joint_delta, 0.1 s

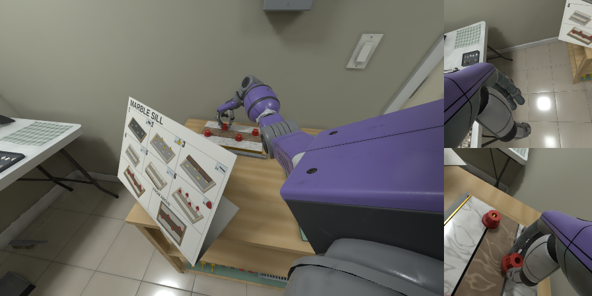R joints 76 44 14 46 49 -84 -56, 562 -549 53, 0 0 -100, 94 35 0, 19, tips 14 29 125, 24 63 125, 6 64 125, -10 40 66. L joints 150 28 -80 34 90 -115 -19, 558 292 435, -37 20 -91, -79 44 42, 30, tips 15 -24 125, 23 -69 125, 6 -69 125, -10 -40 66. Torso joints 392. Base. Head -49 41. Camera 154 -63 459, 50 -56 -66, -75 -66 0

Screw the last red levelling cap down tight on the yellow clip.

R441489524590469523623485t502507498i499498499m500496499r500500499 L500500500500500500500499t500500500m500500501r500500500 B500500500 E501500
